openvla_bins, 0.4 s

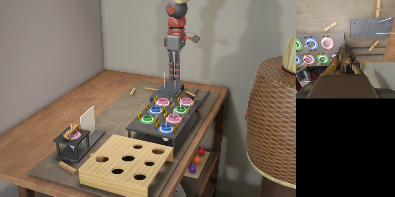R 114 -90 1458, 2 92 40, 39 -37 84, 16. Base. Camera 687, 0 -91 -41

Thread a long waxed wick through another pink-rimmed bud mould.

127 98 195 128 127 130 31 128 128 128
